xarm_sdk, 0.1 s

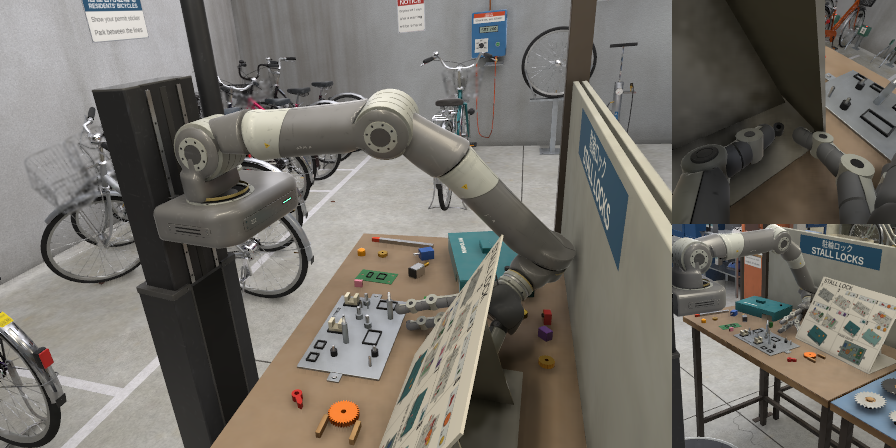R 571 -55 25, -50 -73 -46, -85 52 9, 20, tips 0 -23 176, 30 124 157, 0 20 178, -30 125 157. Base. Camera 785 -759 599, -47 80 -38, 88 47 -10
arm.set_servo_cartesian([571.0, -54.7, 25.1, 168.7, -62.1, -111.7])
arm.set_gripper_position(110)
arm.move_thumb(0.0, -22.9, 175.9)
arm.move_index(30.3, 124.2, 157.2)
arm.move_middle(0.0, 20.2, 177.9)
arm.move_ring(-30.3, 124.7, 156.9)
base.move(0.0, 0.0, 0.0)

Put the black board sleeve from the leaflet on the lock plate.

arm.set_servo_cartesian([571.4, -63.7, 25.0, 168.8, -62.2, -111.7])
arm.set_gripper_position(111)
arm.move_thumb(0.0, -23.0, 175.4)
arm.move_index(30.3, 124.5, 156.9)
arm.move_middle(0.0, 20.2, 177.7)
arm.move_ring(-30.3, 124.8, 156.8)
